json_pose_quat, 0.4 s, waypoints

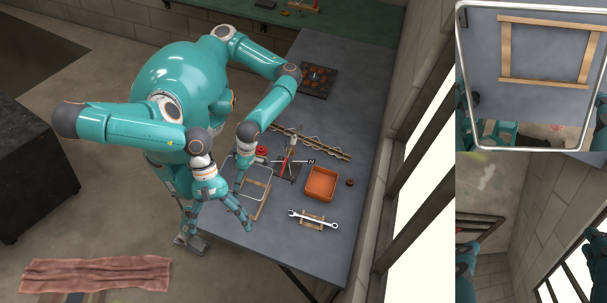R 367 -496 273, 41 -33 -85, 89 34 30, 126, tips 0 -75 146, 12 74 147, -12 74 147. L 317 -182 76, 0 1 -100, 4 -100 -1, 126, tips 0 84 140, 12 -83 141, -12 -83 141. Base. Camera 548 -902 1075, -25 61 -75, 92 40 2
{"right": {"position": [0.367, -0.496, 0.273], "rotation": [0.272, 0.575, 0.771, -0.011], "gripper": 0.126, "thumb": [0.000, -0.075, 0.146], "index": [0.012, 0.074, 0.147], "middle": [-0.012, 0.074, 0.147]}, "left": {"position": [0.317, -0.182, 0.076], "rotation": [0.005, -1.000, -0.022, 0.002], "gripper": 0.126, "thumb": [0.000, 0.084, 0.140], "index": [0.012, -0.083, 0.141], "middle": [-0.012, -0.083, 0.141]}, "base": [0.000, 0.000, 0.000]}

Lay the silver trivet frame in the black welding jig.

{"left": {"position": [0.319, -0.158, 0.180], "rotation": [0.003, -0.994, -0.111, 0.001], "thumb": [0.000, 0.069, 0.147], "index": [0.012, -0.071, 0.146], "middle": [-0.012, -0.071, 0.146]}}
